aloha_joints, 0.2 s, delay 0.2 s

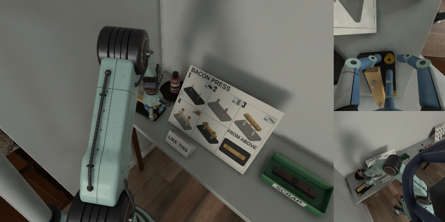R joints -17 37 98 -3 38 -118, 484 152 48, 0 0 -100, -73 68 0, 41, tips 0 -29 146, 24 14 146, -24 14 146. Torso joints 283. Base. Camera -71 -189 811, 59 29 -76, 43 -90 -1
[-0.292, 0.650, 1.715, -0.058, 0.655, -2.059, 0.29, 0.000, -0.029, 0.146, 0.024, 0.014, 0.146, -0.024, 0.014, 0.146, 0.283, 0.000, 0.000, 0.000]

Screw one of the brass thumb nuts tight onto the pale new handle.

[-0.290, 0.683, 1.713, -0.061, 0.620, -2.057, 0.28, 0.000, -0.029, 0.147, 0.026, 0.014, 0.146, -0.026, 0.014, 0.146, 0.283, 0.000, 0.000, 0.000]
